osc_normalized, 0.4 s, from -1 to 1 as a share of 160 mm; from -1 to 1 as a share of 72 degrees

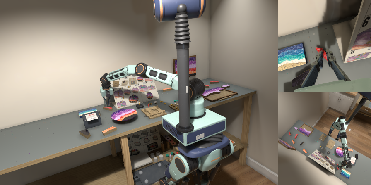R 749 341 55, 42 0 -91, 0 -100 0, 14. Base. Camera -757 628 648, 88 -35 -33, -40 -91 -11

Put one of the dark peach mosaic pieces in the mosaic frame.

[0.009, 0.008, -0.052, 0.000, 0.000, 0.000, 0.79, 0.000, 0.000, 0.000]
